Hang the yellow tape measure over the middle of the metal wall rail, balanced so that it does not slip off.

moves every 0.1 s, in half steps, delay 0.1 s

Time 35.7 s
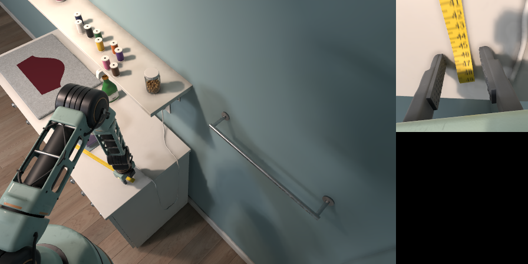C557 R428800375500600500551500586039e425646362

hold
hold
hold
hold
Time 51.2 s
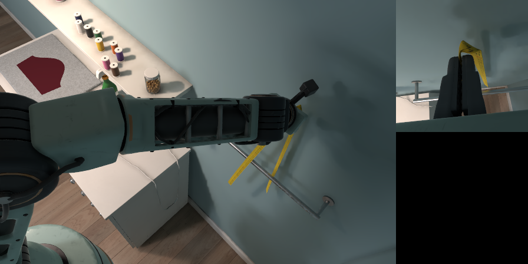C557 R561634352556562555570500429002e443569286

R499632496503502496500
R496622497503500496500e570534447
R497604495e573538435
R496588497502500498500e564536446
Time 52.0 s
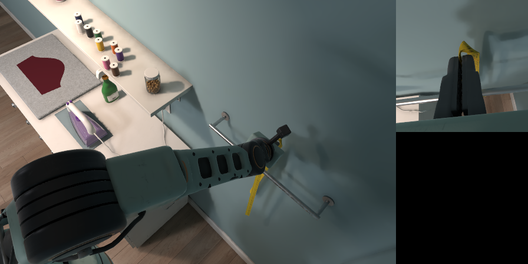C557 R561669351558559557570500428002e461578274

R501590496501500496500e516528575
R501596496
R500588498
R500568498
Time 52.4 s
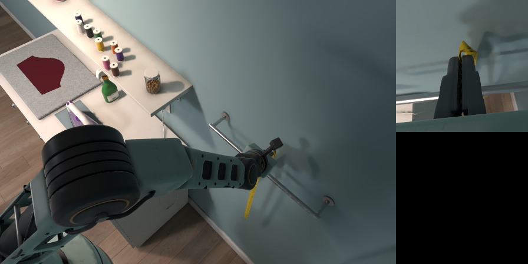C557 R561683351559558557570500429002e464582285

R499552496
R498534498
hold
hold
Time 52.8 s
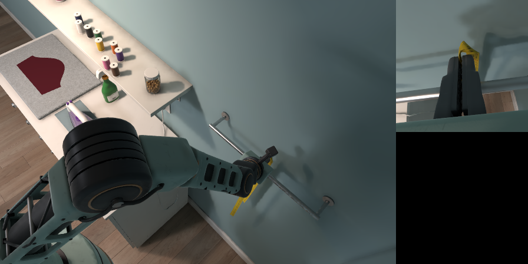C557 R560692351559557557570499429002e467587291

hold
hold
hold
hold
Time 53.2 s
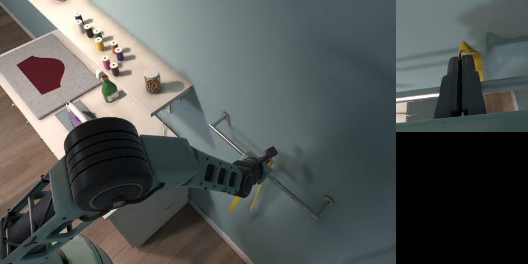C557 R560692351559557557570499428002e467587291

hold
hold
hold
hold
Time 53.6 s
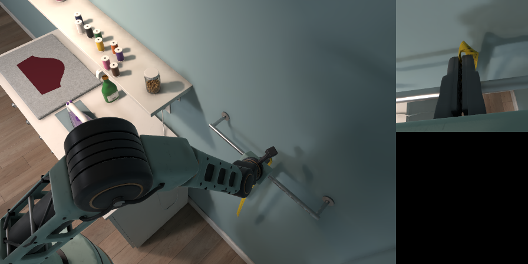C557 R560692351559557557570499428002e467587291

hold
hold
hold
hold
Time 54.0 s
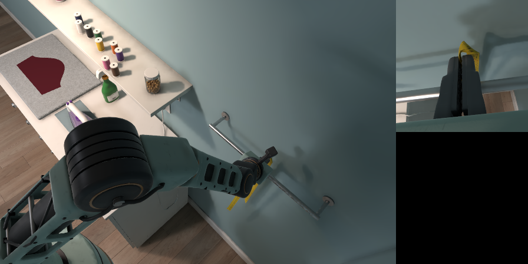C557 R560692351559557557570499428002e467587291

hold
hold
hold
hold
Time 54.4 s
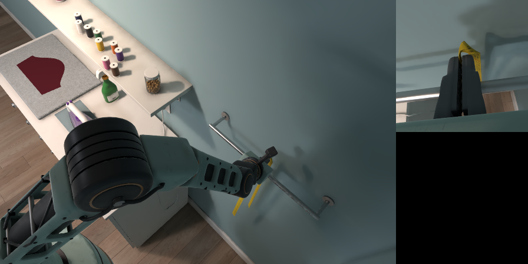C557 R560692351559557557570499428002e467587291

hold
hold
hold
hold
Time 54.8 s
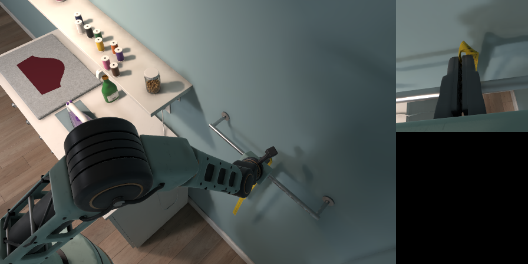C557 R560692351559557557570499428002e467587291

hold
hold
hold
hold
